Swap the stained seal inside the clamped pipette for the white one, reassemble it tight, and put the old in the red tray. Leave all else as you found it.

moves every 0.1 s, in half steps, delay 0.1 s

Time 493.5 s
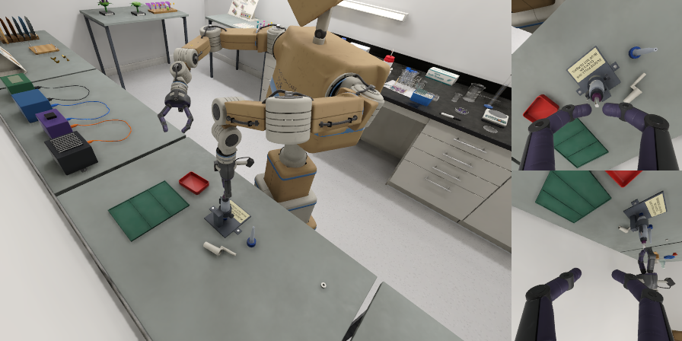C543 R442632439504550413600500505046t500468646i500531646e462585550 L491660393500600500523500403014t500516630i500485630e526565360

L503498499
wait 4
L504498500
hold
hold
L503498499
hold
hold
L503506499
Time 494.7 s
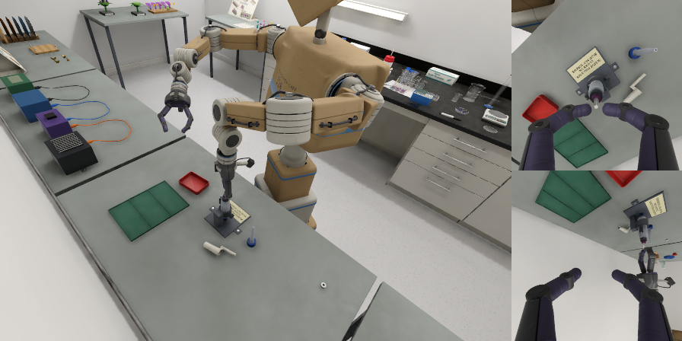C543 R441632439504550413600500505046t500468646i500531646e462585550 L491660393500600500523500403014t500516630i500485630e526565360

L503518499
L502528501
L502532501
L502532501
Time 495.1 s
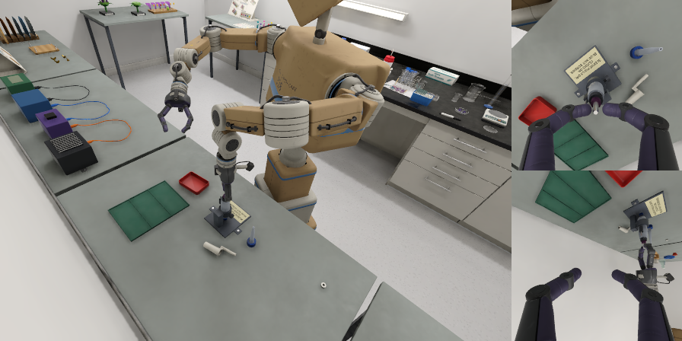C543 R441632439504550413600500505046t500468646i500531646e462585550 L491665393500600500523500403014t500516630i500485630e525569360

L502524501t500495500i500505500
L503514499t500494500i500501500
L503506499t500500501
Lt500496498i500508496
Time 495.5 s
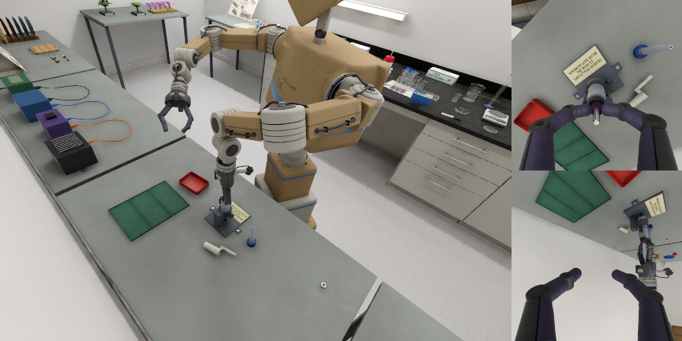C543 R442631439504550413600500505046t500468646i500531646e462585550 L491668393500600500523500403011t500513629i500485630e525571361

Lt500491494i500517490
L503506499t500486492i500523486
hold
L503500499i500522487
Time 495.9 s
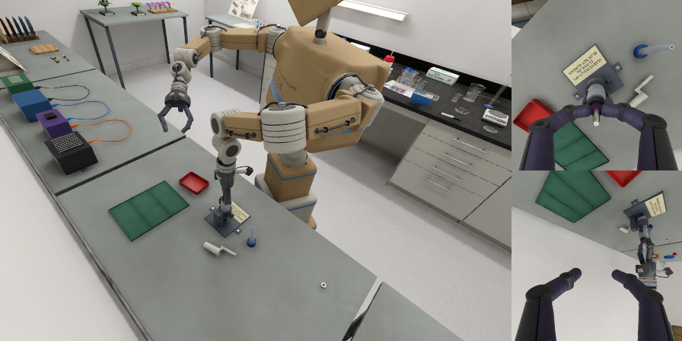C543 R441632439504550413600500505046t500468646i500531646e462586550 L491669393500600500523500403010t500513628i500486629e525571361

L503496499
L503488499
L503480499
L503468499
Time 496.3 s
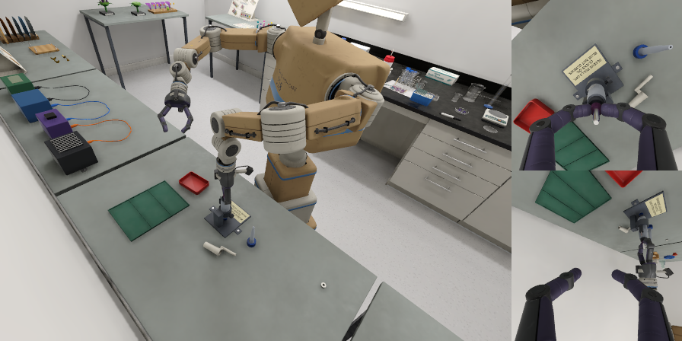C543 R441632439504550413600500505046t500468646i500531646e462586550 L491668393500600500523500403009t500512629i500487630e525571360

L503460499
L504462500
L503462499
L503472499
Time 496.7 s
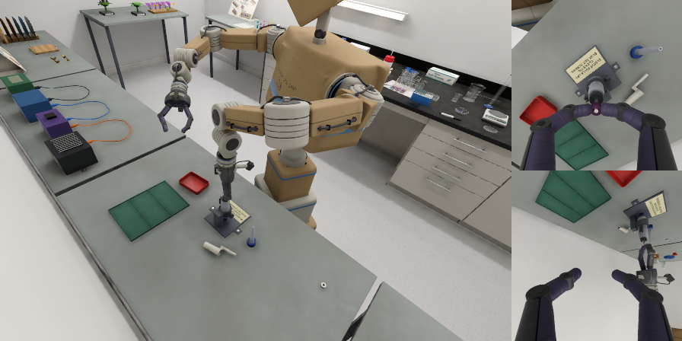C543 R441632439504550413600500505046t500468646i500531646e462585550 L491661393500600500523500403009t500512630i500487631e526567360

Lt500487491i500522484
hold
hold
L502488501500504500500
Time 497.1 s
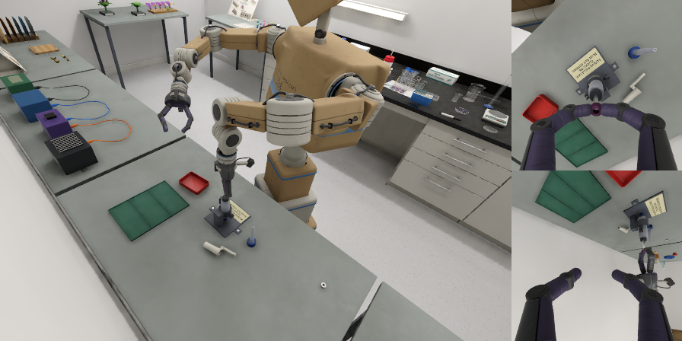C543 R441632439504550413600500505046t500468646i500531646e462585550 L491660393500600500523500403008t500512629i500487630e526566360

L502474501500508500500t500490494i500518488
L500456504499512502500t500492495i500516490
L496450511500518504500t500493495i500514491
L477482531499520513500t500493496i500513492e488486521
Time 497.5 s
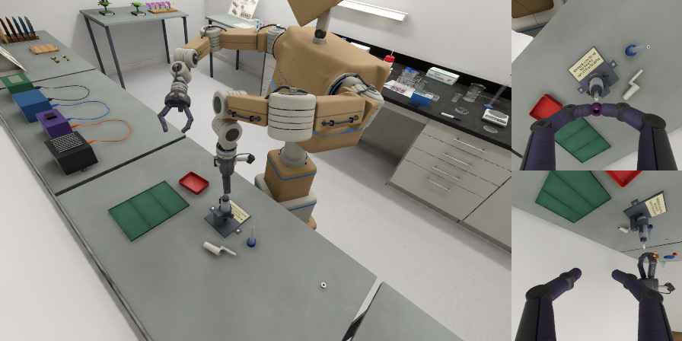C543 R441632439504550413600500505046t500468646i500531646e462585550 L490652394498600500515500401009t500513629i500487630e527561360

L460518553498522522500t500493496i500512493e472508535
L441546572498522531500t500494497i500511494
L432556583499524537500i500510494
L429560588503524539500
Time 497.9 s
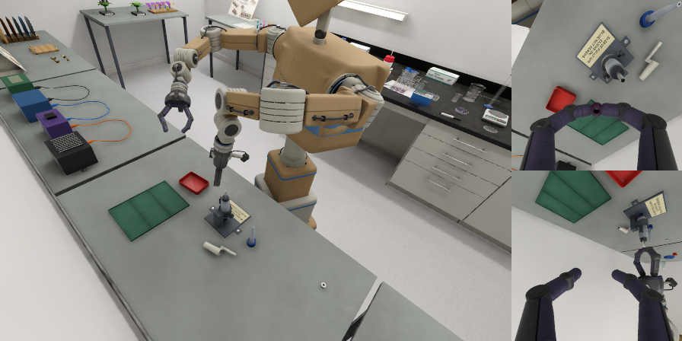C543 R441632439504550413600500505046t500468646i500531646e462586550 L479660407479598500498500400009t500513629i500487630e520566368

L429562588504524540500
L431562585504524540500e474568545
L433560581505524538500i500510495e480568542
L437552575506522536500e488568537
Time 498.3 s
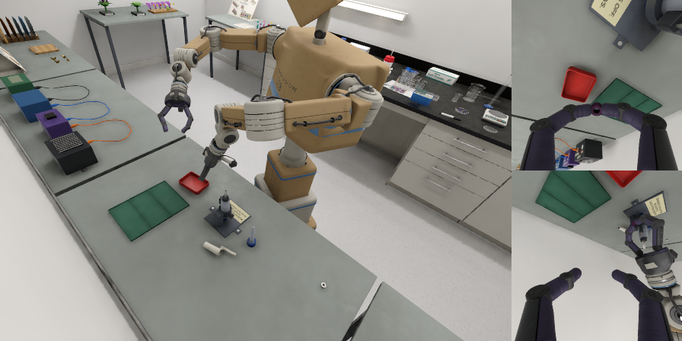C543 R441632439504550413600500505046t500468646i500531646e462586550 L463673425456590508481500402009t500513629i500487630e515579378

L445548565508518533500e494566529
L459544550508514526500t500495497
L472540535505510519500
L485534517503506511500
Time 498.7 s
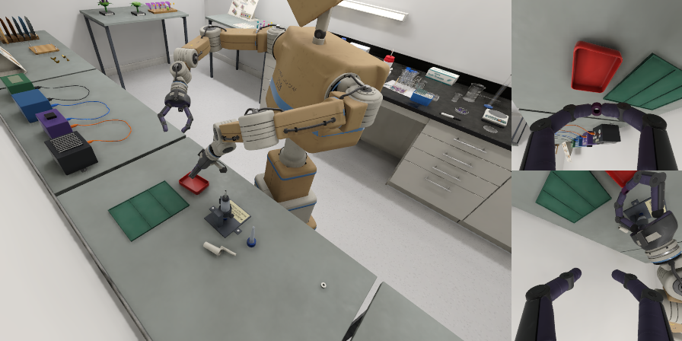C543 R441632439504550413600500505046t500468646i500531646e462586550 L453682436443580517471500404010t500513629i500487630e514590384

L496528507
L501516498
hold
hold
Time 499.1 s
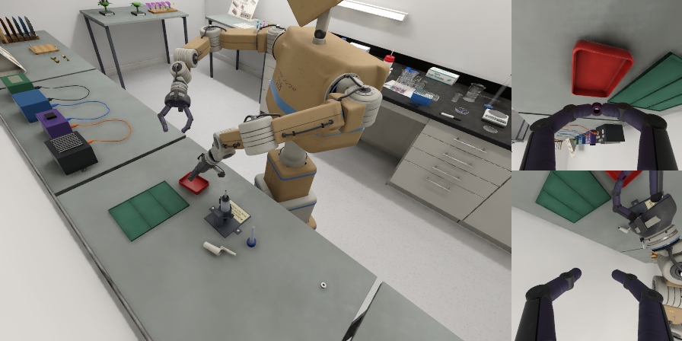C543 R441632439504550413600500505046t500468646i500531646e462586550 L452686437442579518470500405010t500513629i500487630e514594385

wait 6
L503506499
L503518499
L503534499e512540503
L504542498
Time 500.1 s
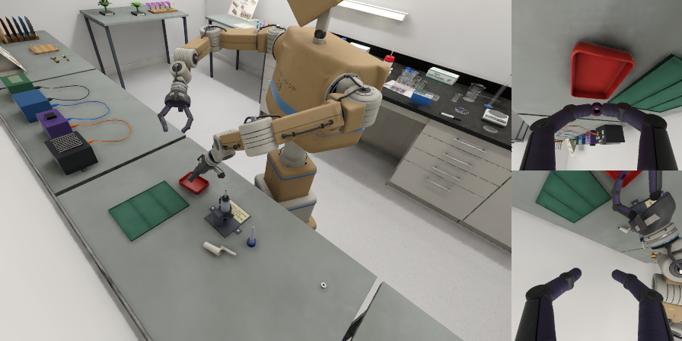C543 R441632439504550413600500505046t500468646i500531646e462586550 L452689437441579518470500405010t500513629i500487630e515598386

L504536498
L504524500t500496498i500507496
L504512500t500499499i500503499
L503504499t500501500i500499500
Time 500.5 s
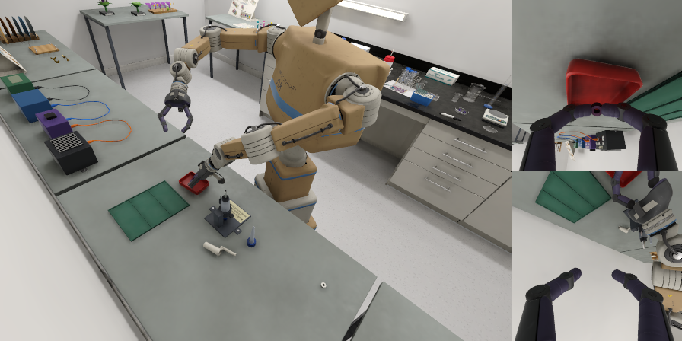C543 R441632439504550413600500505046t500468646i500531646e462585550 L452696437442579518470500405010t500514629i500487630e516603387

Lt500503500i500497500
L503498499t500505500i500495500
hold
hold
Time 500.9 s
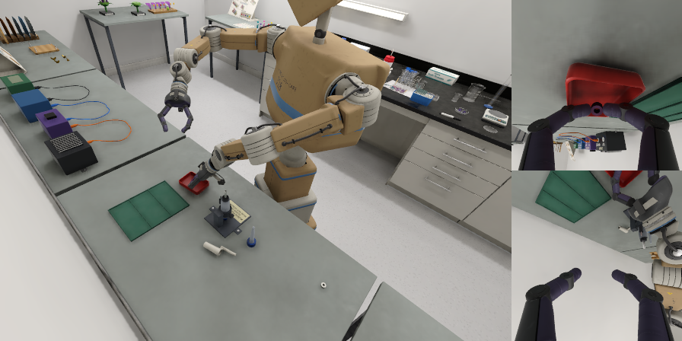C543 R441632439504550413600500505046t500468646i500531646e462585550 L452697437441579518470500405018t500518629i500484630e517604387

Li500498500
hold
hold
hold
L503482499
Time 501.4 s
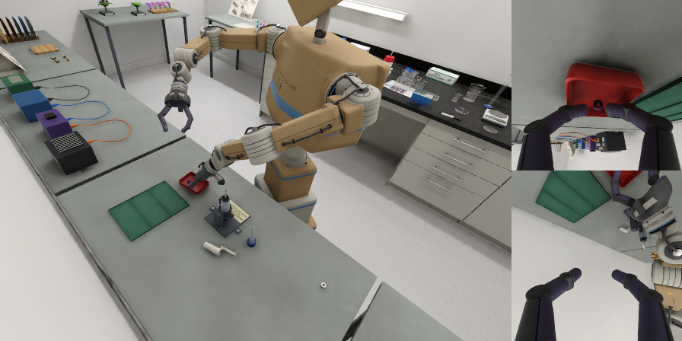C543 R441632439504550413600500505046t500468646i500531646e462585550 L452697437441579518470500405022t500520629i500481630e517604387

L503464499500498500500
L503436499500494500500
L503410499500492500500
L505388496500492500500e488428477
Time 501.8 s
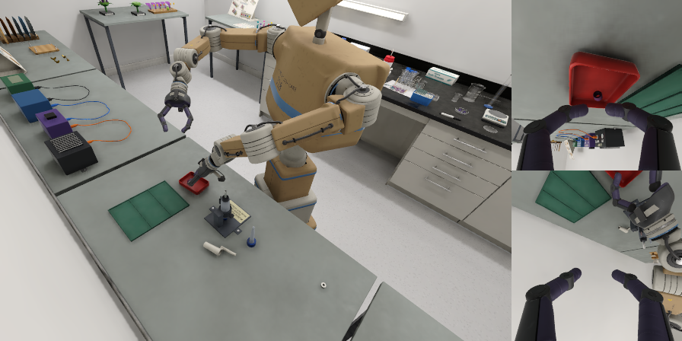C543 R441632439504550413600500505046t500468646i500531646e462585550 L453688437441579517473500404022t500520629i500481630e515597384

L509378493500492500500e490420478
L524386479499492497500e498422471
L542396464497498489500t500502500i500498500
L566418435492522479500
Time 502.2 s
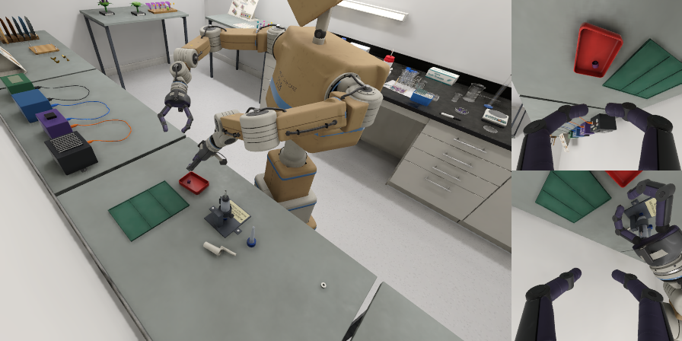C543 R441632439504550413600500505046t500468646i500531646e462585550 L455665434441579514478500403022t500520629i500481630e515581377

L588440413488546470500
L607466398488548470500
L617484392490534473500e577458404
L621496390492520479500
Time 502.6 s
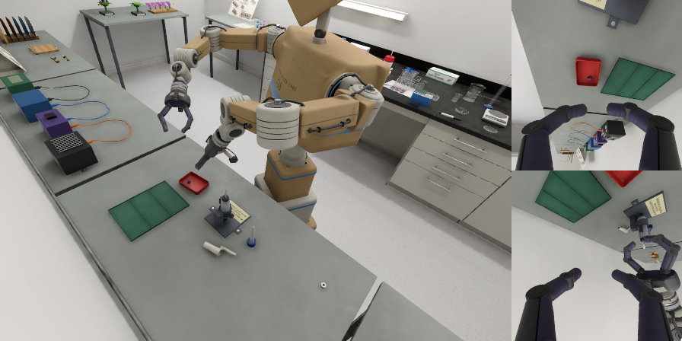C543 R441632439504550413600500505046t500468646i500531646e462586550 L474655417460590520453499412026t500521629i500479630e528569357

L624500388491512483500
L626500384492504486500
L631500380494498487500
L631502380494490490500e654508431
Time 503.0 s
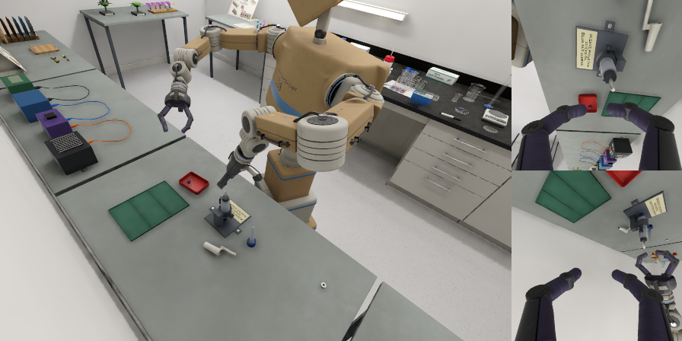C543 R441632439504550413600500505046t500468646i500531646e462586550 L498655394471594517448499415026t500522629i500479630e552568339

L630504382496484491500e670516447
L631504384497478494500
L631502387497474494500
L626502396498472492500
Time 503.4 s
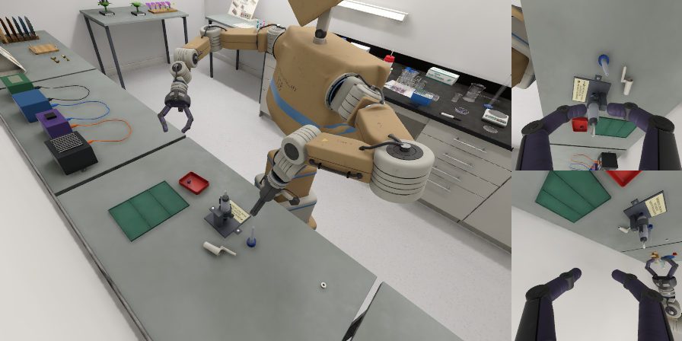C543 R442631438504550413600500505046t500468646i500531646e462585550 L524656370473595512458500409026t500522629i500479630e590574332

L623502401497468489500
L618504407497466489500
L615502412496462486500e600516547
L612500420497460482500e571480537
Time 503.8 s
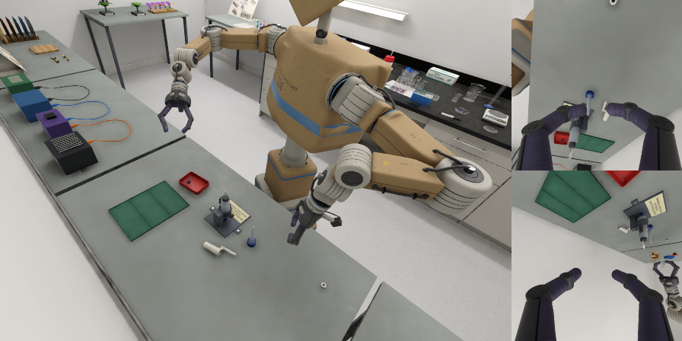C543 R442632438504550413600500505046t500468646i500531646e462586550 L548657349476597506479501402026t500522629i500479630e619584342

L603500431497460477500e542460523
Re499500497 L588512450499454474500e510456506
L570528472500452472500e486460492
L555552477500464477500e472466484
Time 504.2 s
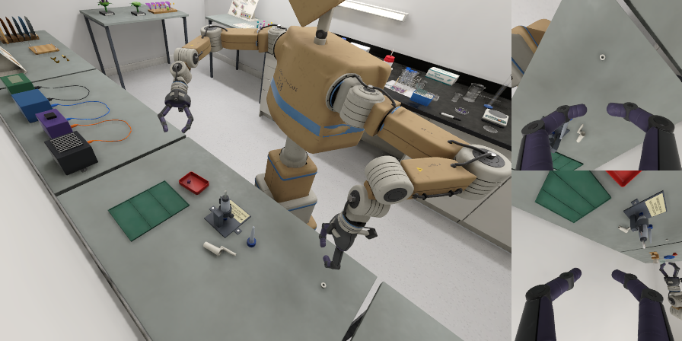C543 R442631438504550413600500505046t500468646i500531646e462586550 L568659337491600500510501401026t500522629i500479630e624575345

L545572475501482487500e474482485
L532592482500492493500
L517598491
L505592499
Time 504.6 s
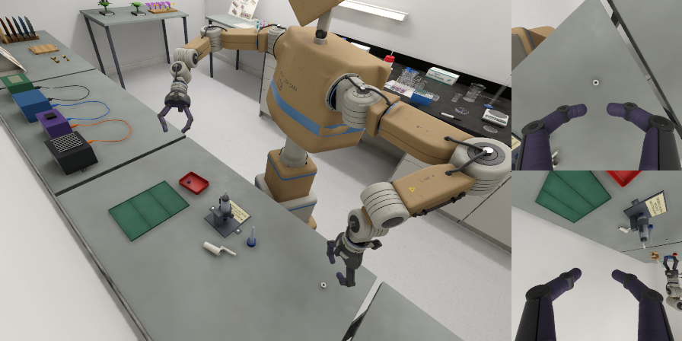C543 R442632438504550414600500505046t500468646i500531646e462586550 L576675332500600501523501403026t500522629i500479630e618574341

L502580501
L501560503
L501540503
L502520504
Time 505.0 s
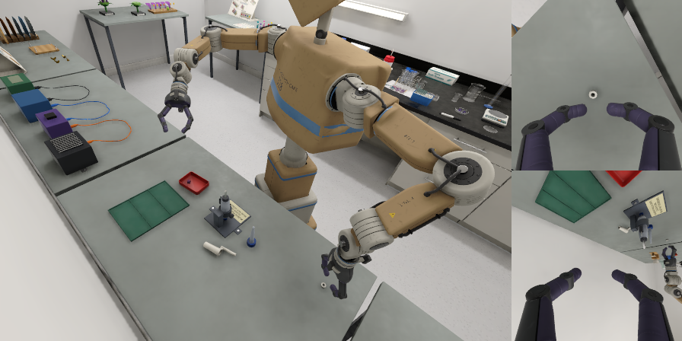C543 R442632438504550414600500505046t500468646i500531646e462586550 L576691332500600500523500403026t500522629i500479630e611579338

L501506503
hold
hold
hold
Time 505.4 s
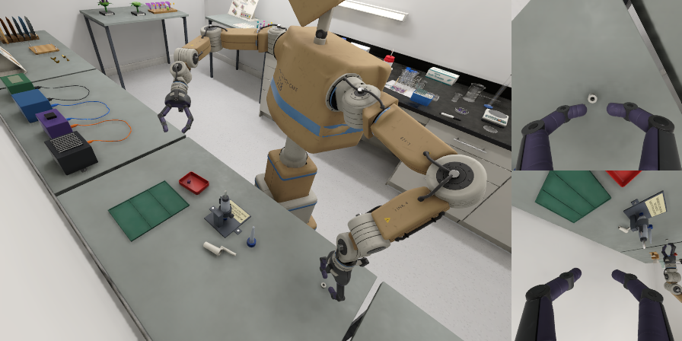C543 R442632438504550413600500505046t500468646i500531646e462586550 L576693332500600500523500403026t500522629i500479630e610579337

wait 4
L501498505
hold
L500496504
hold
hold
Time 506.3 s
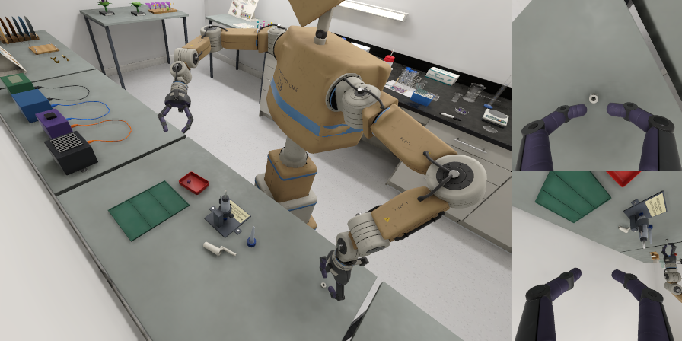C543 R442632438504550413600500505046t500468646i500531646e462586550 L576693332500600500523500403026t500522629i500479630e610579337

L501506503t500499500i500501500
L500514504
L499526509
L497532510
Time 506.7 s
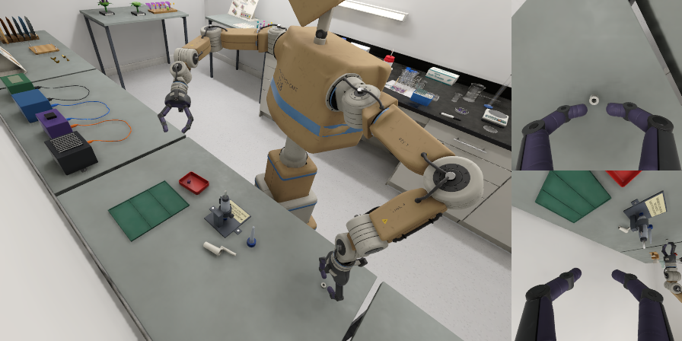C543 R442632438504550414600500505046t500468646i500531646e462586550 L576696333500600500523500403024t500521629i500480630e608580337

L499530506
L501522503
L501516503
L501510503t500496500i500505500
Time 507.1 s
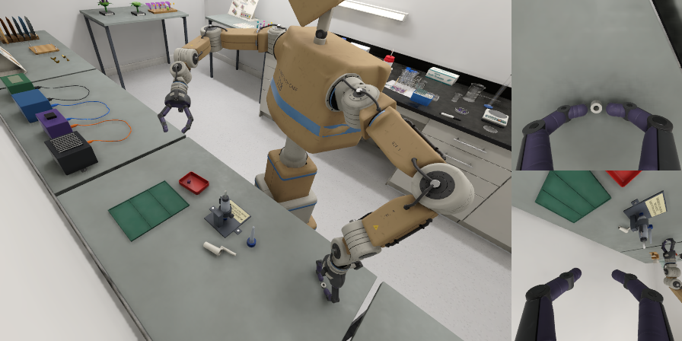C543 R442632438504550414600500505046t500468646i500531646e462586550 L576702334500600500523500403024t500521629i500480630e604583335

L499506502
Lt500496501
Li500504501
Lt500498501
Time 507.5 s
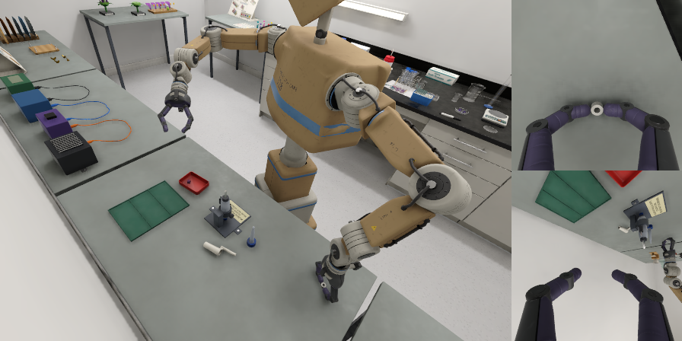C543 R442632439504550413600500505046t500468646i500531646e462586550 L575702334500600500523500403015t500516629i500485629e604584335

Li500503501
Lt500503501i500501501
Lt500500501i500502499
Lt500497499i500506498
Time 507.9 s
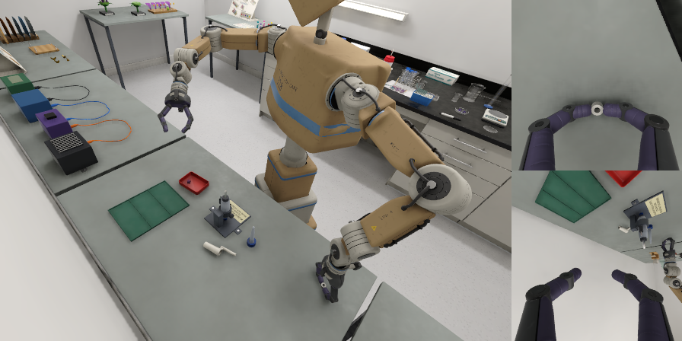C543 R442632439504550413600500505046t500468646i500531646e462586550 L575702334500600500523500403013t500516628i500487629e604584335

Lt500494498i500508496
hold
L502500504t500495499i500508497
L502488504
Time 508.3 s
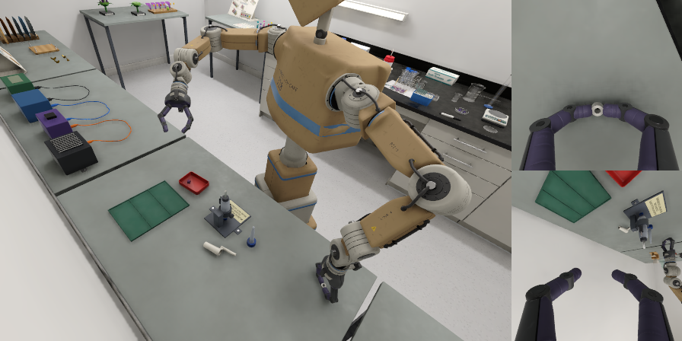C543 R442632438504550413600500505046t500468646i500531646e462586550 L575702334500600500523500403010t500515628i500488628e603584335

L499472506t500495499
L481452517t500494498i500509496
L457438533
L429438553
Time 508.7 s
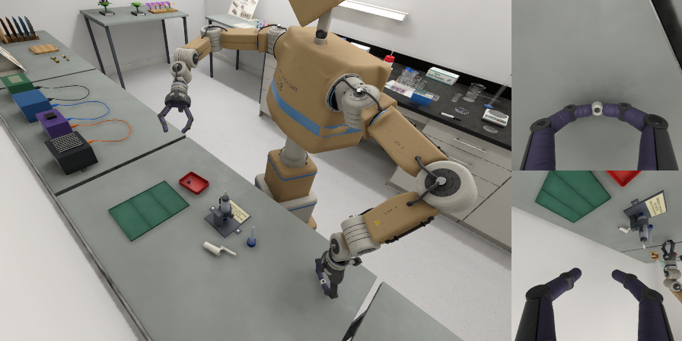C543 R442631438504550413600500505046t500468646i500531646e462586550 L571695337500600500523500403010t500514629i500488629e606581336

L407442568t500494497i500511495
L393444576
L393444579
L393444579e380514487
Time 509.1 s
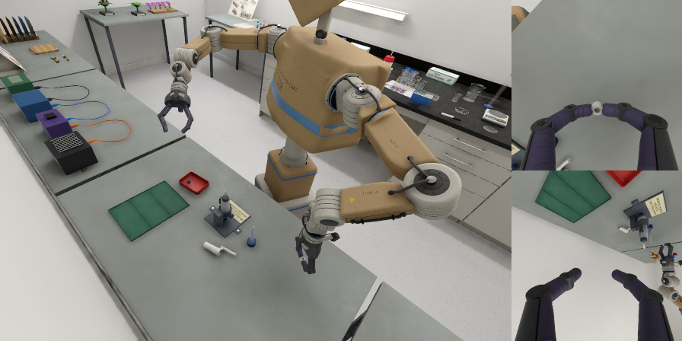C543 R441632438504550414600500505046t500468646i500531646e462586550 L551683351500600500523500403009t500514629i500488630e593585333

L395446580e365506497
L394444577e359488507
L391444582e351466521
L395444580e350436537
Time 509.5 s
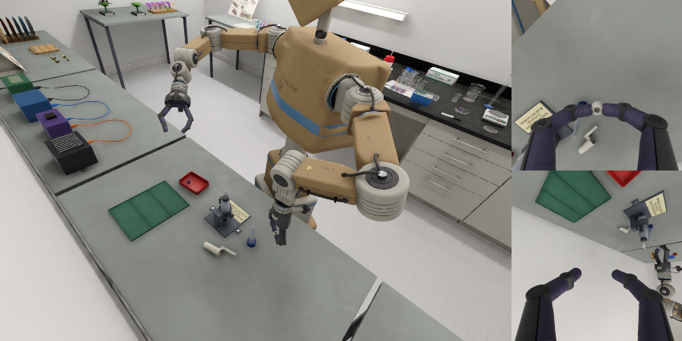C543 R442632438504550414600500505046t500468646i500531646e462586550 L528672367500600500523500403009t500514629i500488630e564582334

L397444576e366432551
L397444576e377428567
R503496502500500500500 L396446578e391440575
L408452569e414458570
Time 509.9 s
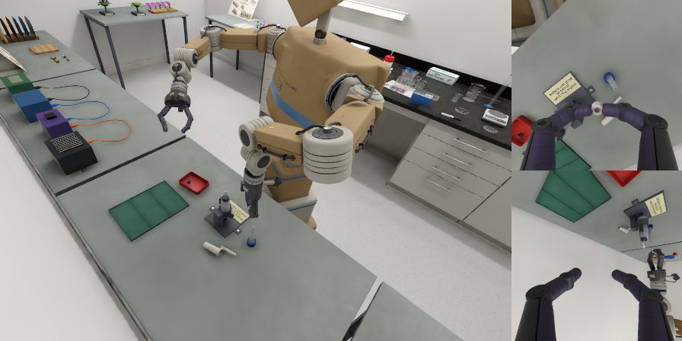C543 R442632439504550413600500505046t500468646i500531646e462586550 L507662382500600499523499403009t500514629i500488630e539568347

L421458560e434458568
L437468549e448468560
L450482538e460484548
L471502522
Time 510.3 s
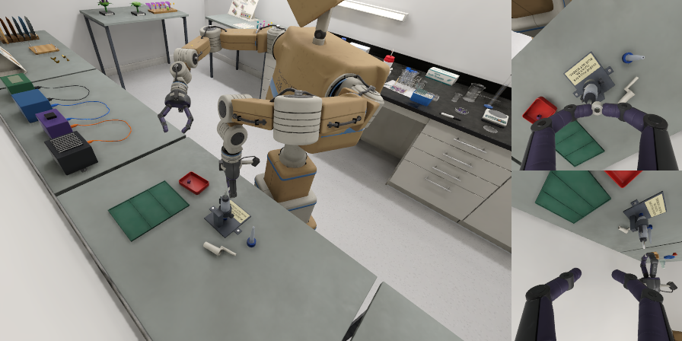C543 R441631439504550413600500505046t500468646i500531646e462585550 L493655392500600500523499403009t500514629i500488630e528562359

R503498499 L489520507
L500518500
L503508499
hold
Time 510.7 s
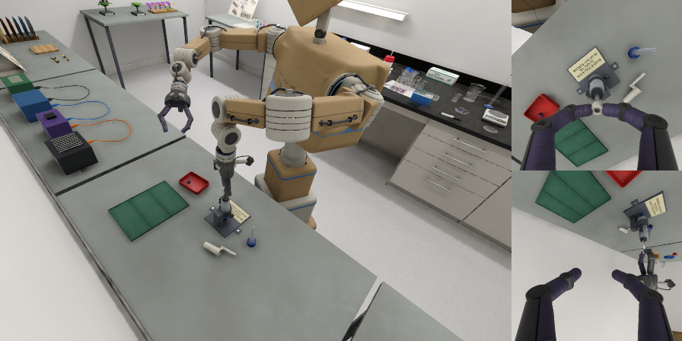C543 R441632439504550414600500505046t500468646i500531646e462586550 L491659393500600500523500403009t500514629i500488630e526564361

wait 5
L504498500
L505498499
hold
hold
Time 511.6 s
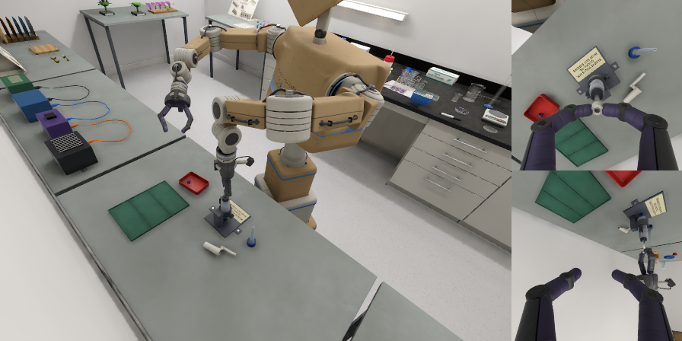C543 R441632439504550414600500505046t500468646i500531646e462586550 L491659393500600500523500403009t500514629i500488630e526564360

hold
L503504499
L503510499
L503512499
L503508499
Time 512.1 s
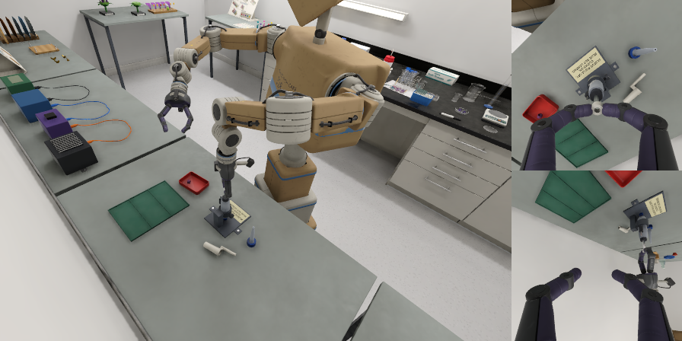C543 R441632439504550414600500505046t500468646i500531646e462586550 L491660393500600500523500403009t500514629i500488630e526566360

L503504499
hold
hold
L503504499t500489495i500518489
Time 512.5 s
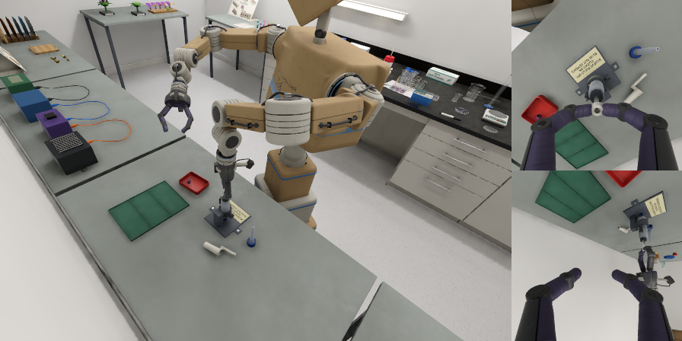C543 R441632439504550414600500505046t500468646i500531646e462586550 L491661393500600500523500403009t500514629i500488629e526566360

Lt500482489i500527479
L504506500t500479486i500530475
L504508500i500530476
L504512500i500530478
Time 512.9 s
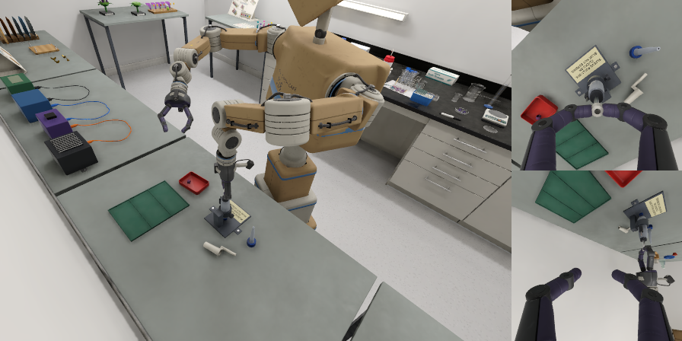C543 R441632439504550414600500505046t500468646i500531646e462586550 L491662393500600500523500403007t500513628i500489627e526566360

L504514500i500529479
L505514499i500529480
L505516499
L505518499
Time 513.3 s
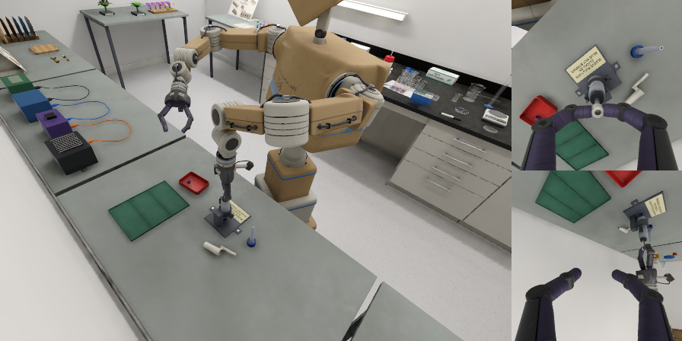C543 R441632439504550413600500505046t500468646i500531646e462586550 L491663393500600500523500403007t500513628i500489626e525568360

L505522499i500529482
L505528499
L505534499
L505536499
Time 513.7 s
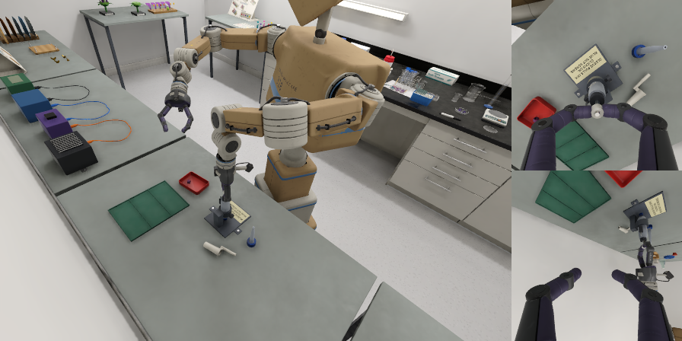C543 R441632439504550413600500505046t500468646i500531646e462586550 L491666393500600500523500403007t500513627i500489626e525570361

L505534499
L505524499
hold
Lt500481489i500530480
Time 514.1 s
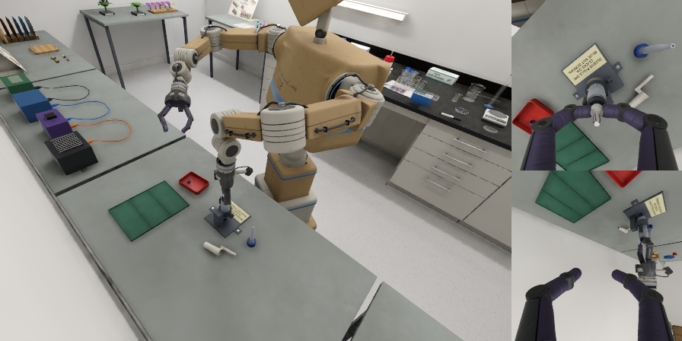C543 R441632439504550413600500505046t500468646i500531646e462586550 L491669393500600500523500403007t500512626i500489627e524572361

hold
Lt500485492i500524486
L505508499t500495498i500510497
L505504499t500501500i500501501
L505502499t500503500i500499501
Lt500503500i500498500
L505500499
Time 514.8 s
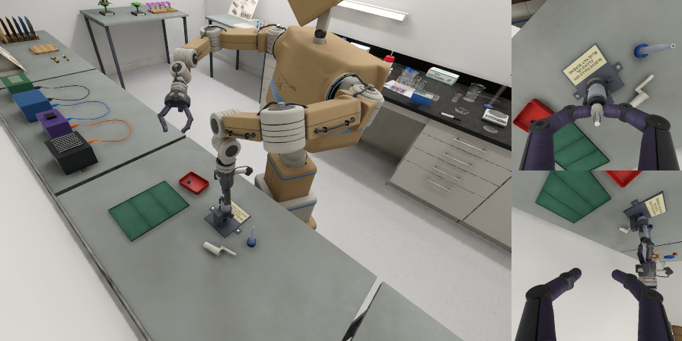C543 R441632439504550414600500505046t500468646i500531646e462586550 L491669393500600500523500403013t500516626i500487627e524572361

L505498499
L505490499
L505482499
L503476499t500499500i500501500
L503476499t500496503i500497503
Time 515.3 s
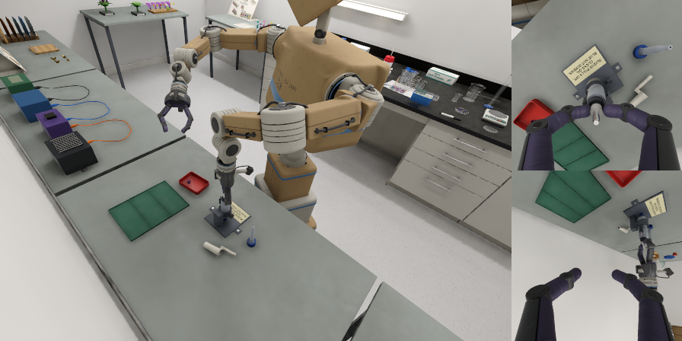C543 R441632439504550414600500505046t500468646i500531646e462585550 L491667393500600500523500403015t500517627i500485628e525570360

Lt500496501i500505499
Lt500489496i500517492
Lt500499502i500503502
L503500499t500497499i500505498
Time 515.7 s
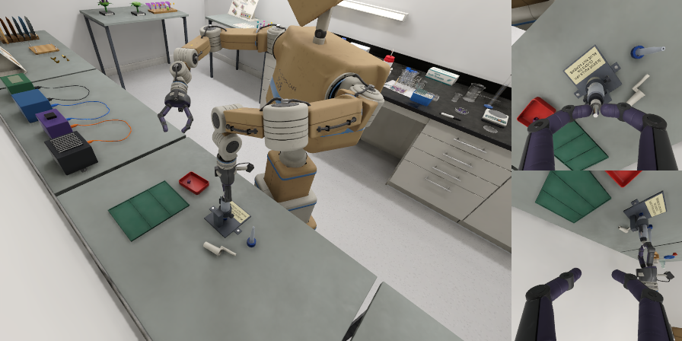C543 R441632439504550414600500505046t500468646i500531646e462585550 L491665393500600500523500403004t500510627i500490627e525569360

L503504499t500494497i500511494
L503512499t500494496i500510494
L503516499t500494498i500509496
L504520498t500496499i500507498
